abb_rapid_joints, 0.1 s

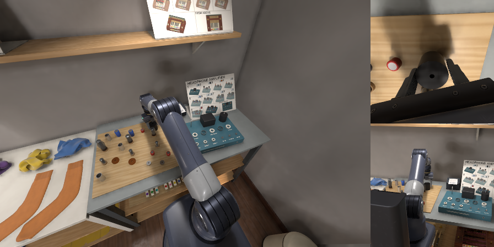R joints -9 69 40 0 71 -6, 692 102 896, 0 0 -100, 27 -96 0, 59. Torso joints 540. Base. Camera 17 124 1567, 65 -26 -72, -37 -93 0
MoveAbsJ [-9.2,68.7,39.7,0.0,71.3,-6.2], vmax, fine, tool0;
g_MoveTo 59.4;
Set_torso [539.6];
Set_base [0.0,0.0,0.0];

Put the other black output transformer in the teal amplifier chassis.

g_MoveTo 43.6;
